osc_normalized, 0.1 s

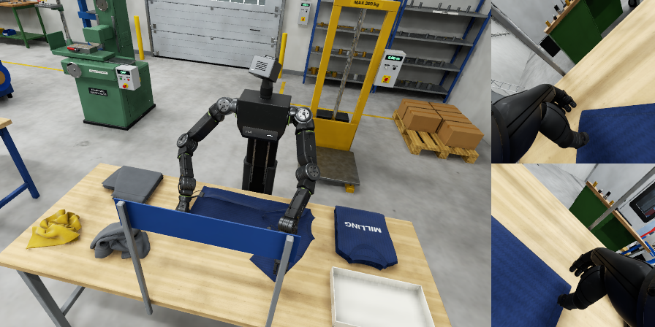R 548 -283 59, 0 0 -100, 100 1 0, 44, tips 13 11 105, 18 67 106, 3 68 106, -11 68 103, -23 70 92. L 682 209 58, 0 -1 -100, -100 0 0, 48, tips 13 -9 104, 18 -70 105, 3 -70 105, -10 -70 102, -23 -72 92. Base. Camera 1448 153 1155, -80 -13 -58, -21 97 7

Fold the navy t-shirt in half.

[-0.001, -0.002, -0.061, 0.000, 0.009, 0.001, -0.08, 0.000, 0.000, 0.000, 0.000, 0.000, 0.000, 0.000, 0.000, 0.000, 0.000, 0.000, 0.000, 0.000, 0.000, 0.000, 0.006, -0.003, -0.047, 0.005, 0.003, -0.001, -0.19, 0.000, 0.000, 0.000, 0.000, 0.000, 0.000, 0.000, 0.000, 0.000, 0.000, 0.000, 0.000, 0.000, 0.000, 0.000, 0.000, 0.000, 0.000]
